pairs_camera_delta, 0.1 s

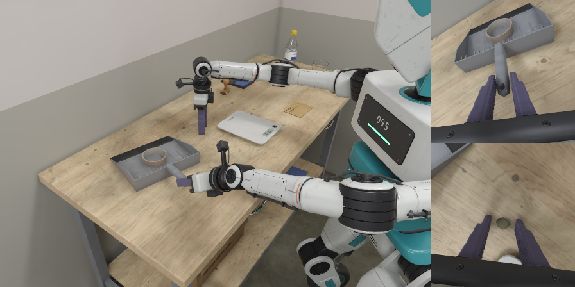R -53 -63 1288, -1 82 58, 11 -57 81, 44. L -92 116 970, -60 13 79, 78 -12 61, 26. Camera 703, 1 -82 -58

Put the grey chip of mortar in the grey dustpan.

R: position x=+0 y=+1 z=+1 rotation rx=+0.1 ry=+0.0 rz=+0.0 grip=-39 | L: position x=-1 y=+0 z=+0 rotation rx=-0.4 ry=-0.2 rz=+0.4 grip=-26
